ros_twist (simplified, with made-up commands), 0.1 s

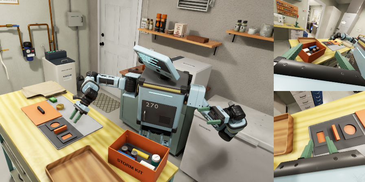R 424 -520 1109, 58 -34 -74, -50 -86 0, 42. L 339 287 1304, 41 -91 -8, -91 -42 4, 110. Base. Camera 1329 104 1890, -87 -20 -45, -27 96 9

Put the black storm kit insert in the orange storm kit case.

right_twist: {linear: {x: -0.034, y: -0.203, z: -0.055}, angular: {x: -0.04, y: -0.09, z: 0.11}}
right_gripper: {position: 0.042}
left_twist: {linear: {x: 0.000, y: 0.000, z: 0.000}, angular: {x: 0.00, y: 0.00, z: 0.00}}
left_gripper: {position: 0.110}
cmd_vel: {linear: {x: 0.000, y: 0.000}, angular: {z: 0.00}}
